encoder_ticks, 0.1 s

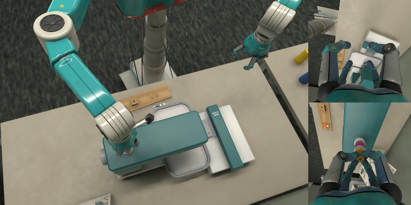R joints 83 58 -74 55 -85 92 -124, 582 -422 389, 0 -1 -100, 74 -67 1, 11, tips 0 -10 122, 13 0 122, 0 14 123, -12 0 122. L joints 90 39 -78 85 -83 87 119, 495 115 368, -1 0 -100, 57 82 0, 57, tips 0 35 123, 35 0 123, 0 -35 123, -35 0 123. Torso joints 586. Base. Camera 740 -418 1066, -32 19 -93, 46 89 2
2988,2708,1210,2670,1080,3096,636,11,0,-10,122,13,0,122,0,14,123,-12,0,122,3074,2492,1160,3013,1103,3034,3399,57,0,35,123,35,0,123,0,-35,123,-35,0,123,586,0,0,2048

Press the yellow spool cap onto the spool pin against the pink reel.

2980,2707,1209,2671,1079,3088,636,0,0,8,111,-15,3,102,1,-16,100,16,3,101,3074,2491,1160,3013,1103,3034,3399,57,0,35,123,35,0,123,0,-35,123,-35,0,123,586,0,0,2048
